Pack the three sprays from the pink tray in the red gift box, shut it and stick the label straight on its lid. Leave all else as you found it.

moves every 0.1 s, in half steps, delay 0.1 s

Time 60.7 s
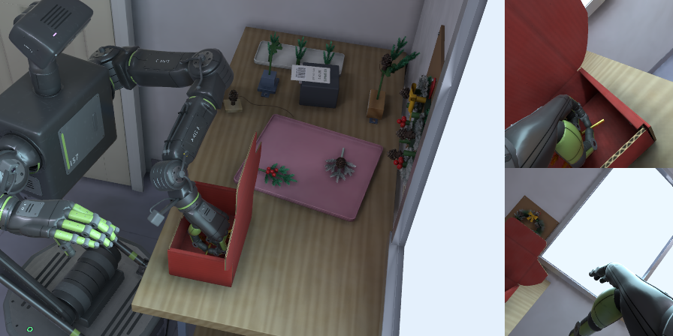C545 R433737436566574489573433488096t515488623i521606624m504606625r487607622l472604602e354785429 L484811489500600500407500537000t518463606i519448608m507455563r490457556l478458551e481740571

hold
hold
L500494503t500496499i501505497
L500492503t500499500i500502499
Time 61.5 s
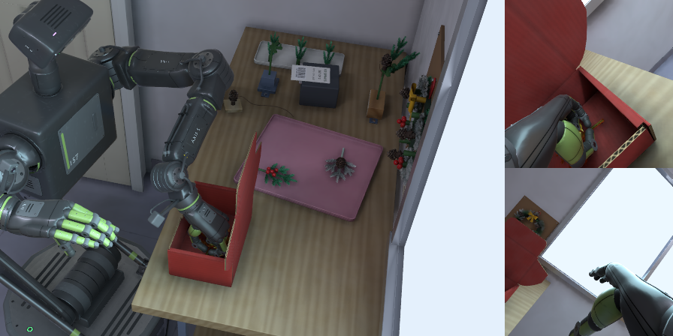C545 R433737436566574489573433488096t515488623i521606624m504606625r487607622l472604602e354785429 L484808489500600500407500537000t518466606i519445608m507455563r490457556l478458551e481739571

L499450501t500506500i499490499m500502507r500501504l500501503
L497436503i499493500m500502508r500502507l501502506
L495418507m499500506e487458512
L494406511500502500500m499499504r500500504l500500503e485454519
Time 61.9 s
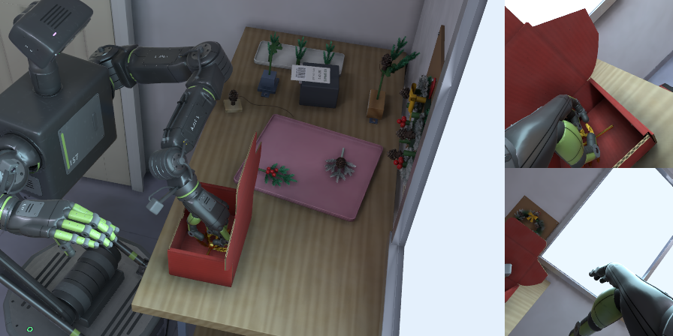C545 R433737436566574489573433488096t515488623i521606624m504606625r487607622l472604602e354785429 L484792490500600500407500537010t518472606i517435608m506457572r490460563l479460557e479733573

L496416525500508500500m500499503r500500502l500500502e494462535
L501436545500516500500r500500502l500500502e508472558
L506462568500526500500e521486584
L508482585499534501500r500500502e527502606
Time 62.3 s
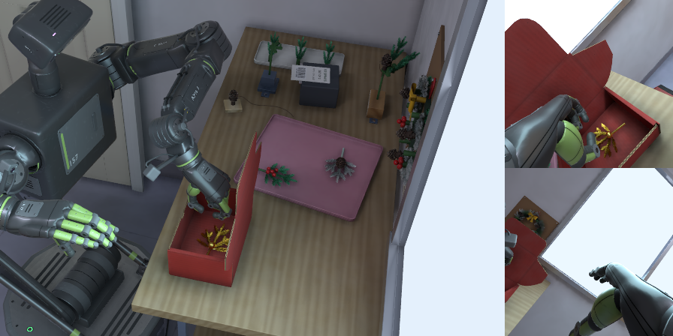C545 R433737436566574489573433488096t515488623i521606624m504606625r487607622l472604602e354785429 L484780501500600500414500551011t518472606i517435608m507457574r490459565l478460559e480727587

L509492595499538501500
L509494598500538500500
L509496595501536501500
L509496595501536501500
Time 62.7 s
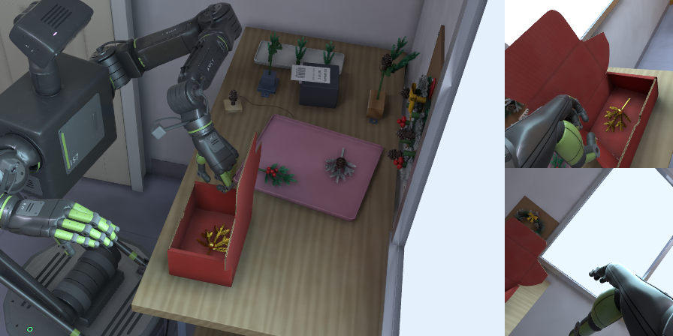C545 R433737437566574489573433488096t515488623i521606624m504606625r487607622l472604602e354785429 L486780520500600500429500571011t518472606i517435608m507457574r490459566l478460559e485732613

L509494595500538500500e489534617
L511494597500538500500e479536612
L511494597500538500500e472542605
L509496595500538500500
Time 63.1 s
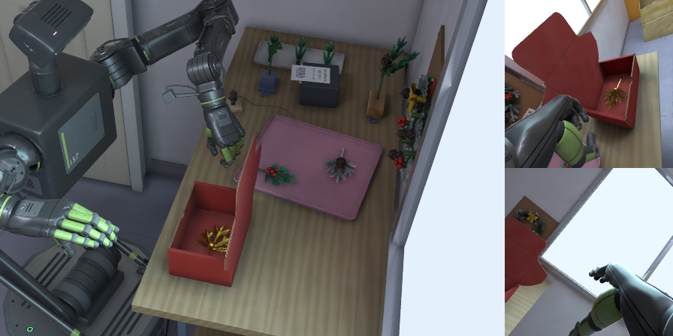C545 R433737437566574489573433488096t515488623i521606624m504606625r487607622l472604602e354785429 L488779541500600499452501588011t518472606i517435608m507457574r490459566l478460559e481740639

L512498592501538501500
L518500587501538501500
L530506570500538500500
L542514554500538500500
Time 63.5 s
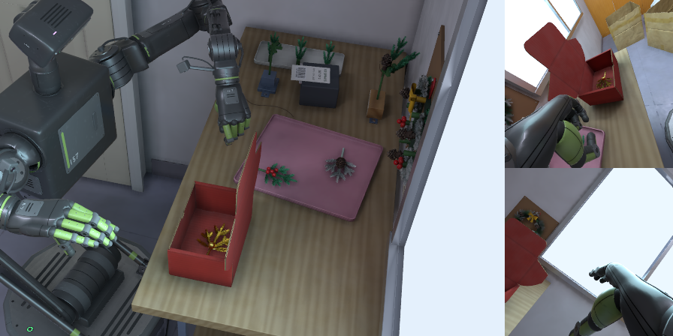C545 R433737437566574489573433488096t515488623i521606624m504606625r487607622l472604602e354785429 L493779559500600499479501598011t518472606i517435608m507457574r490459566l478460559e473750655

L557524532501538499500
L570534514501538499500
L572544501500538500500
L567554498500534500500e531514460
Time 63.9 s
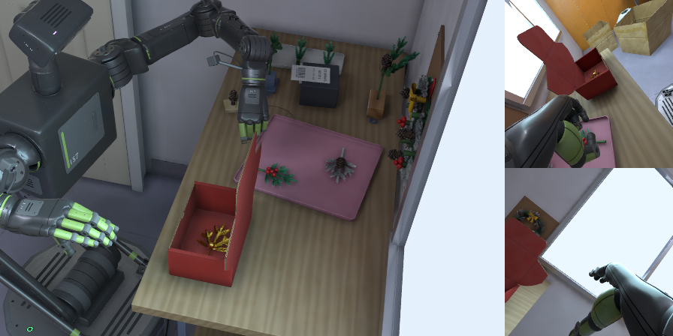C545 R433737437566574489573433488096t515488623i521606624m504606625r487607622l472604602e354785429 L507786563499600499508501600011t518472606i517435608m507457574r490459566l478460559e477755651

L550568498501524499500e522518471
L534578498500512497500e513526485
L517574501e506524495
L504562502e500520503
